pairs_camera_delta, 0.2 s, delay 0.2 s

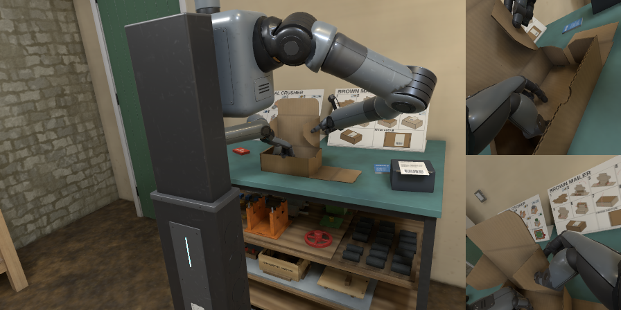R 344 -106 1281, -67 40 63, 58 -25 77, 9, tips 16 26 123, 25 59 124, 6 44 73, -13 40 65. L 218 39 1332, 11 95 30, -90 22 -37, 25, tips 17 -18 124, 26 -75 125, 6 -44 75, -13 -40 67. Base. Camera 482, -10 -95 -30

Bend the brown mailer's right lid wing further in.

R: position x=+0 y=+1 z=+0 grip=-9 thumb thumb_x=+1 thumb_y=+7 thumb_z=-1 index index_x=+0 index_y=-6 index_z=-2 middle middle_x=+0 middle_y=+0 middle_z=-5 ring ring_x=+0 ring_y=+0 ring_z=-4 | L: position x=+2 y=+19 z=+6 rotation rx=-0.2 ry=-0.5 rz=+0.7 grip=+4 thumb thumb_x=+3 thumb_y=-3 thumb_z=+0 index index_x=+1 index_y=-14 index_z=+1 middle middle_x=+0 middle_y=+0 middle_z=+0 ring ring_x=+0 ring_y=+0 ring_z=+0 | base forward=+0 left=+0 turn_left=+0.0
